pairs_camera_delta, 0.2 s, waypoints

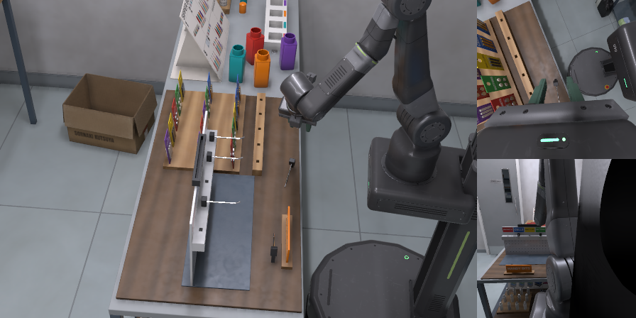R 185 -101 1863, 12 37 92, 93 28 -24, 40. Base. Camera 1375, 4 -73 -68

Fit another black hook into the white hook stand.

position x=+0 y=+1 z=-1 rotation rx=+0.0 ry=+0.3 rz=+0.4 | base forward=+30 left=-57 turn_left=+3.9
